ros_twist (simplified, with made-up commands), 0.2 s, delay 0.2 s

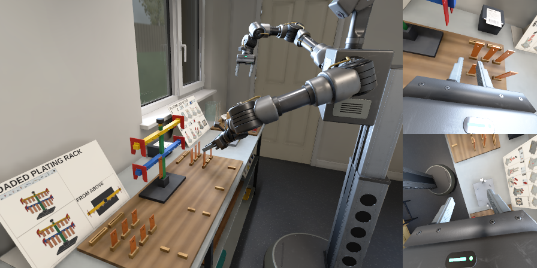R 561 -339 477, 3 38 -92, 100 -8 1, 76. L 639 117 145, 81 -2 -59, -2 -100 0, 31. Base. Camera 260 1186 654, 33 -87 -36, -93 -36 1

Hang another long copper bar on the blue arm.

right_twist: {linear: {x: 0.000, y: 0.000, z: 0.000}, angular: {x: 0.00, y: 0.00, z: 0.00}}
right_gripper: {position: 0.076}
left_twist: {linear: {x: -0.050, y: -0.199, z: -0.041}, angular: {x: 0.02, y: -0.03, z: 0.00}}
left_gripper: {position: 0.031}
cmd_vel: {linear: {x: 0.000, y: 0.000}, angular: {z: 0.00}}
